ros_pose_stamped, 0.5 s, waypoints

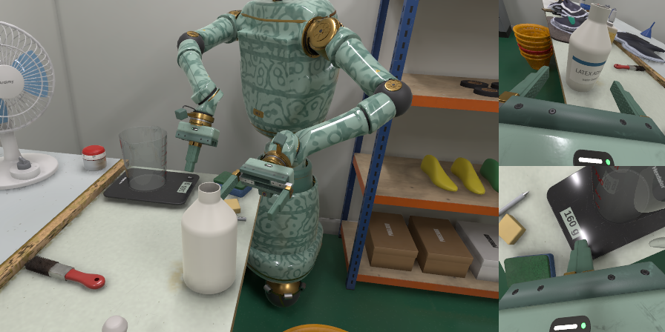R 552 192 52, 42 24 -87, 51 -86 1, 0. L 596 510 109, 89 39 -25, 39 -92 -1, 110. Camera 985 1006 495, -56 -71 -43, -80 60 4
right_pose: {position: {x: 0.5518, y: 0.1918, z: 0.0521}, orientation: {x: -0.933, y: -0.257, z: -0.244, w: 0.060}}
right_gripper: {position: 0.0000}
left_pose: {position: {x: 0.5957, y: 0.5100, z: 0.1095}, orientation: {x: -0.777, y: -0.156, z: -0.597, w: 0.128}}
left_gripper: {position: 0.1100}

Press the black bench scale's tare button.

right_pose: {position: {x: 0.5537, y: 0.1940, z: 0.0399}, orientation: {x: -0.933, y: -0.257, z: -0.245, w: 0.060}}
left_pose: {position: {x: 0.5948, y: 0.5096, z: 0.1097}, orientation: {x: -0.777, y: -0.156, z: -0.596, w: 0.130}}
